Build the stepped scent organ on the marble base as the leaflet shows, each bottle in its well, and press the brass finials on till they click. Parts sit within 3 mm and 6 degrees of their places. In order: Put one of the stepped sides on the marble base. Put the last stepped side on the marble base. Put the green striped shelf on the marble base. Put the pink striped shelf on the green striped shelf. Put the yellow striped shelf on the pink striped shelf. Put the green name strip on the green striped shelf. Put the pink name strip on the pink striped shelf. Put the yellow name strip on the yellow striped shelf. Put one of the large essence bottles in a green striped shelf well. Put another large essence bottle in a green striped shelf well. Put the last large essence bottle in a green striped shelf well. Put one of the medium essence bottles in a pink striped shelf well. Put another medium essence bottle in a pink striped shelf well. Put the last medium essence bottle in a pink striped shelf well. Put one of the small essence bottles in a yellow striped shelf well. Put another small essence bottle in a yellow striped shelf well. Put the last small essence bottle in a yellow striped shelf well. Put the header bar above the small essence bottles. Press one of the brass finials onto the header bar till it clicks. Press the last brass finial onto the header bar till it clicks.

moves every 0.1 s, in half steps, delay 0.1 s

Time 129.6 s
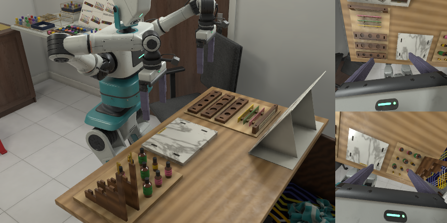C530 R481659532500600500458500409128e406593527 L536651610500600500459500409128e535599684

hold
B500500498
B500500491
B500500482
B500500474
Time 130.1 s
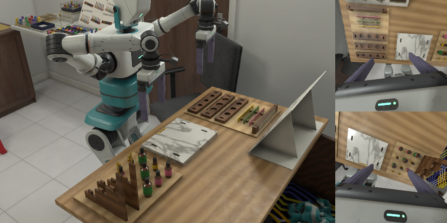C530 R479659531500600500457500410128e405593527 L535651609500600500457500410128e535599683

B500500466
R498500500 B500500458
L498500498 B500500451
B500500444
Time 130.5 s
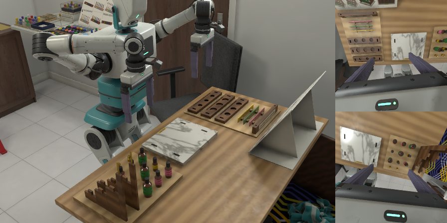C530 R465659526500600500447500415128e392593531 L530651597500600500447500415128e538599672

B500500438
R498500500 B500500433
B500500429
B500500426
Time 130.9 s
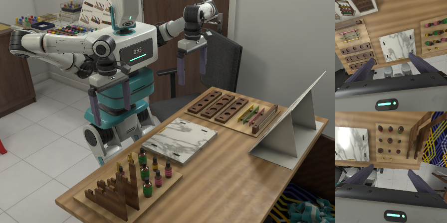C530 R440659522500600500431500428128e370593540 L517651579500600500431500428128e540599651

B500500423
B500500421
B500500420
B500500421
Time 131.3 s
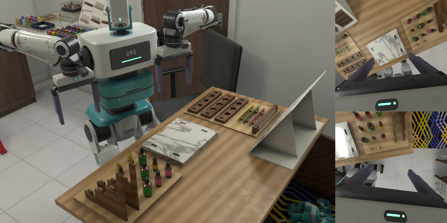C530 R409659524500600500416500446128e346593558 L498651560500600500416500446128e538599626

B500500422
L500500500 B500500424
B500500427
B500500431
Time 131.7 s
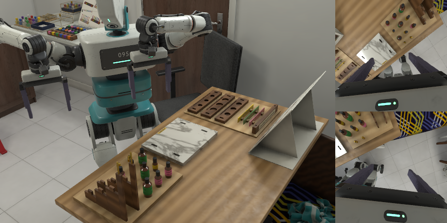C530 R380659534500600500405500468128e327593582 L475651547500600500405500468128e529599601

B500500435
B500500441
B500500447
B500500454
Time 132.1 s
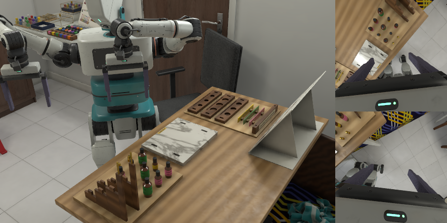C530 R358659546500600500401500487128e315593605 L454651541500600500401500487128e517599582

B500500462
R502500498 B500500470
L502500500 B500500478
B500500486
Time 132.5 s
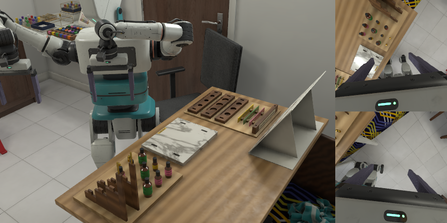C530 R348659555500600500400500498128e311593619 L442651539500600500400500498128e508599572

L502500500 B501500494
B510500500
B524500501
R501502494 B537500500
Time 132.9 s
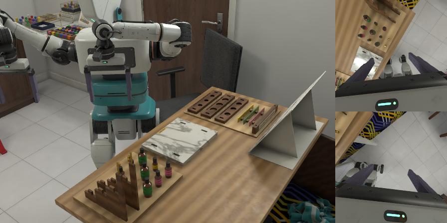C530 R346658554500600500400500500128e310593621 L440650537500600500400500500128e507599569

B540500500
B533500500
B517500500
B503500503
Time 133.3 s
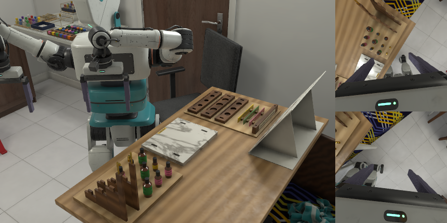C530 R346659537500600501400500500128e311593604 L441651520500600501400500500128e507599553

L502498504 B500500500
hold
hold
hold
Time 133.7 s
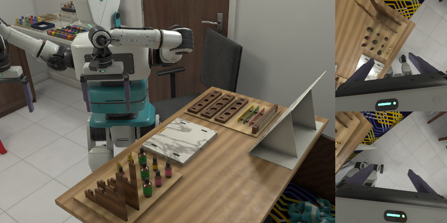C530 R346659537500600500400500500128e311593603 L441651520500600500400500500128e507599552

L500498502
hold
hold
hold
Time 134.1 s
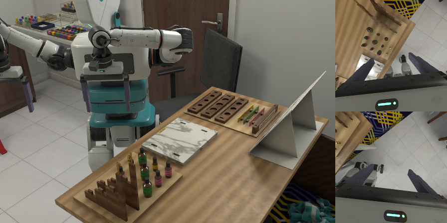C530 R346659537500600500400500500128e311593603 L441651520500600500400500500128e507599552

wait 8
B500500498
B500500494
B500500491
B500500492
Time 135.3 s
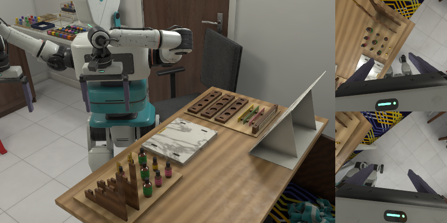C530 R346659538500600500400500501128e310593604 L440651520500600500400500501128e506599551

B499500501
B492500505
B479500503
B469500500
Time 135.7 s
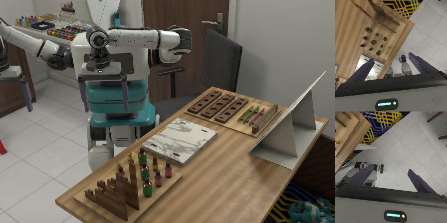C530 R345659539500600500400500501128e310593606 L439651521500600500400500501128e506599552

B471500499
B484500500
B497500504
B503500513
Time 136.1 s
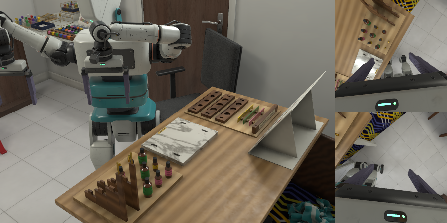C530 R345658552500600499400500501128e310593618 L439650534500600499400500501128e506599564

B502500524
R502498502 B500500534
L502498502 B500500543
R502500498 L502500500 B500500552
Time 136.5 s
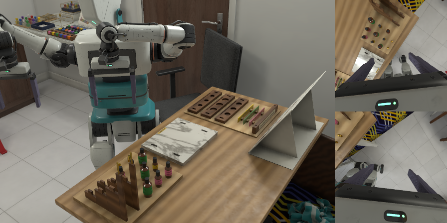C530 R352659545500600500400500494128e312593608 L447651533500600500400500494128e511599568

B500500560
L502500500 B500500566
B500500571
B499500574
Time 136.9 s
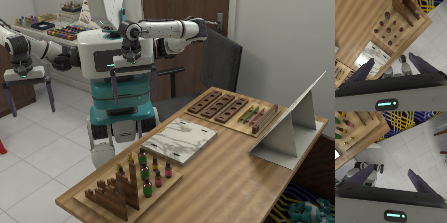C530 R371659531500600500403500476128e321593587 L467651537500600500403500476128e524599584

R502500498 B499500576
B500500577
R500500500 B501500576
B500500573
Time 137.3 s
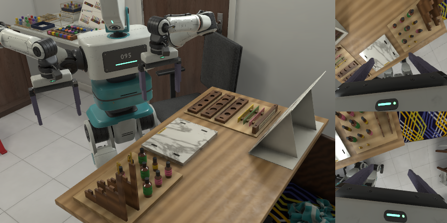C530 R399659520500600500411500454128e337592562 L490651549500600500411500454128e535599607

B500500570
B500500565
B500500557
B500500549
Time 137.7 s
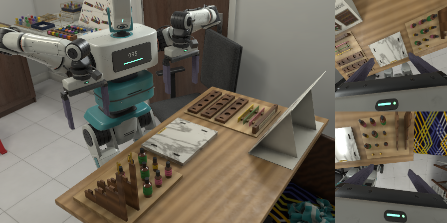C530 R426659516500600500423500436128e357592543 L509651563500600500423500436128e540599630

R498500500 B500500541
B500500532
R498500500 B500500521
L498500498 B500500510
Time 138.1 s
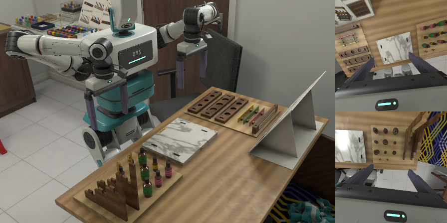C530 R443659516500600500432500426128e370593534 L519651574500600500432500426128e541599644

R496500500
hold
R500500500
L500500500
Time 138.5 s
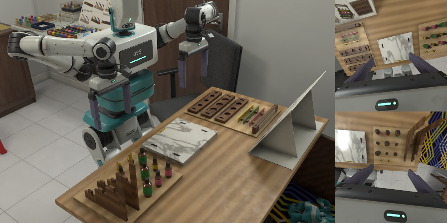C530 R445659516500600500434500425128e372593533 L520651575500600500434500425128e541599646

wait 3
R498500498
R494498495500502500500
R489496493500504498500
R485496490498506498500e483502506
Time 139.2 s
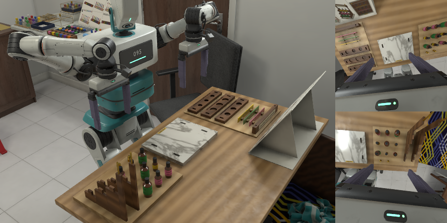C530 R444659516500600500433500426128e371593533 L520651575500600500434500425128e541599646

R479496486498506498500e483500510
R476496483498508498500e479506510
R470496481498510498500e473512509
R466496480500510498500e471514509
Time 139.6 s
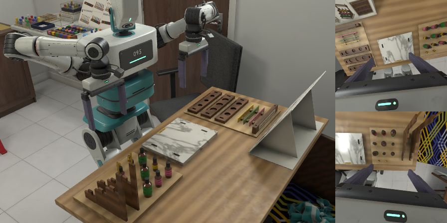C530 R440658513502600499429501429128e367594535 L520651575500600500434500425128e541599646

R464496480500510496500e469516511
R462498480500512496500e465520510
R460502480500512496500e465522510
R458506481500510496500e465526510
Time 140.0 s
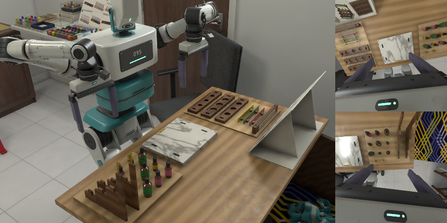C530 R432657508505600499424504435128e359599537 L520651575500600500434500425128e541599646

R460508484503510494500e465532510
R463512488505510494500e467536508
R465516490505510494500
R471520491507508495500
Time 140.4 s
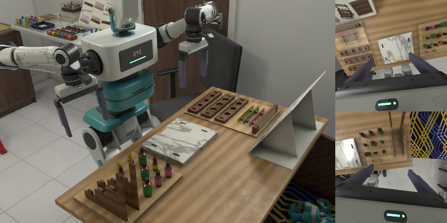C530 R423659505511599501419509442128e351606539 L520651575500600500434500425128e541599646

R477524493507506495500e480540500
R482526498507502495500e483552494
R488528501507500495500e489552491
R496528500506498497500e495548487
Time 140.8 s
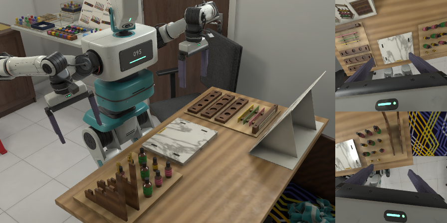C530 R418664504516599505417516446128e346617540 L520651575500600500434500425128e541599646

R504528502506496497500e502546484
R510526503506494497500e506546483
R514524504506492497500e512542479
R518522504504492498500e517540476
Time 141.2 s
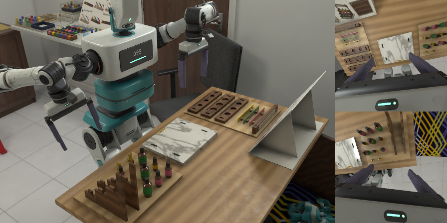C530 R418670504520597511420522445128e346627537 L520651575500600500434500425128e541599646

R524518505502490500500e521532474
R526512505500488502500e523522474
R526510505500486504500e527518477
R526506503498486504500
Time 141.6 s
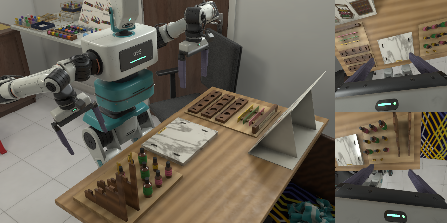C530 R423674505519597514424524439128e350634531 L520651575500600500434500425128e541599646

R524502501498488504500
R522498498495488506500e529506477
R522496498493488505500e526494481 Le500496500
R520494498491488505500e524488484
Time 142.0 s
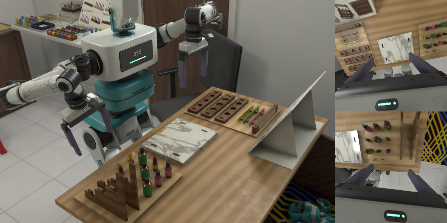C530 R428675505514598514430520431128e357637526 L520651575500600500434500425128e541599646

R519490496491488507500e526486485 Le498498500
R515490496491490507500e526488487
R511488493491492507500e519486492
R509488493493494507500e517484492
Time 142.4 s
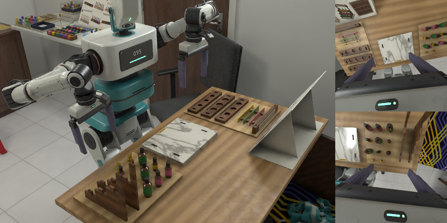C530 R432673504508599509436512424128e362634523 L520651575500600500434500425128e541599646

R507488493493496505500e515484494
R505490494493496505500
R502490496493496505500
R502492496494496503500
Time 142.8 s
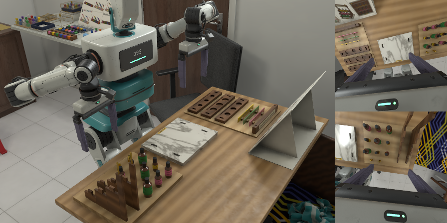C530 R434670503503600503438504421128e365631521 L520651575500600500434500425128e540599646

R502494496496498502500
R500494498498500502500e502492500
R500496498e502490500
hold
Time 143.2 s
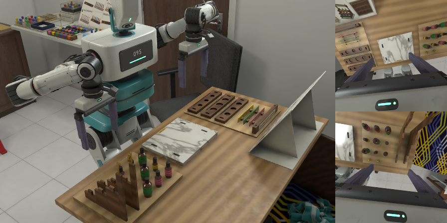C530 R434669502500600500440500420128e367629520 L520651575500600500434500425128e540599646

hold
hold
hold
R509508487500498500460 L508512515500490500460
R521518472500498500460 L517526532500480500460
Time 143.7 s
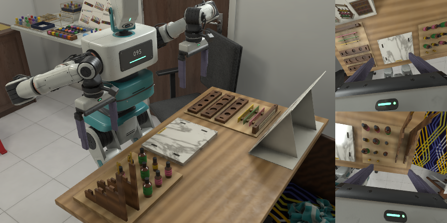C530 R434669502500600500440500420128e367629520 L520651575500600500434500425128e541599646

R535528458500500500460 L524538543500472500460
R544534444 L527542549500466500500
R549540437498500500460 L526544553500466500460
R549540437498500500460 L526546555500466500467
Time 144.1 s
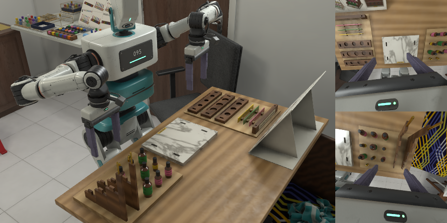C530 R441674493500600501440501420088e374628517 L525658584500600500451500413103e547601655

R542536444498500500460 L528546553502464500500
R533530455498500500472e537496492 L528546553502464502500
R524528468 L526546553500466502500
R516526480 L526544553500466500500
